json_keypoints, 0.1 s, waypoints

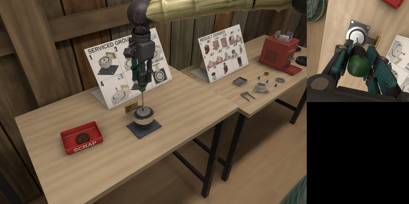R 776 117 257, 0 4 -100, 95 32 1, 31. Camera 77 317 704, 74 -26 -62, -34 -94 -2
{"arm": {"points": [776.0, 112.9, 376.7, 752.1, 108.9, 256.4, 800.0, 125.3, 257.0]}}

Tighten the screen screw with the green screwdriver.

{"arm": {"points": [771.4, 115.2, 373.5, 754.4, 124.2, 253.2, 794.0, 111.6, 253.9]}}
